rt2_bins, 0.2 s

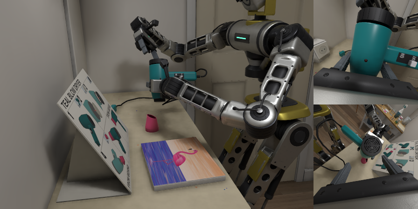R 442 -160 1074, -14 78 -61, 60 56 57, 92. L 436 -56 974, 9 -98 -18, -99 -7 -12, 77. Base. Camera 631 991 1248, -16 -93 -32, -98 19 -4

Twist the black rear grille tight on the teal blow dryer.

0 128 127 125 119 91 160 42 132 119 117 143 138 112 101 128 128 128
